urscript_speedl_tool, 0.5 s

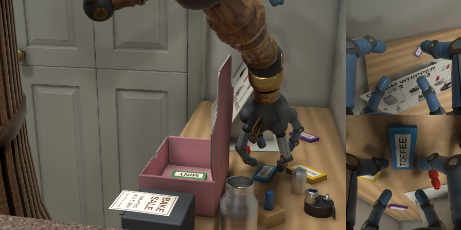R 248 452 1102, 17 93 33, -32 -27 91, 78, tips 0 -49 179, 48 0 178, 0 48 179, -48 0 179. L 295 124 1498, 63 71 -31, 15 -50 -85, 90, tips 0 55 179, 55 0 178, 0 -54 178, -54 0 178. Base. Camera 494, 0 30 95, 100 0 0

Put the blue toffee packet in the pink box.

speedl(in_tool([0.005, -0.006, 0.024, 0.00, 0.00, 0.00]), a=5) # right
rq_move(152) # right
set_thumb([0.000, 0.000, 0.000]) # right
set_index([0.000, 0.000, 0.000]) # right
set_middle([0.000, 0.000, 0.000]) # right
set_ring([0.000, 0.000, 0.000]) # right
speedl(in_tool([-0.001, 0.001, -0.001, 0.00, 0.00, 0.00]), a=5) # left
rq_move(138) # left
set_thumb([0.000, 0.000, 0.000]) # left
set_index([0.000, 0.000, 0.000]) # left
set_middle([0.000, 0.000, 0.000]) # left
set_ring([0.000, 0.000, 0.000]) # left
set_base([0.000, 0.000, 0.000])
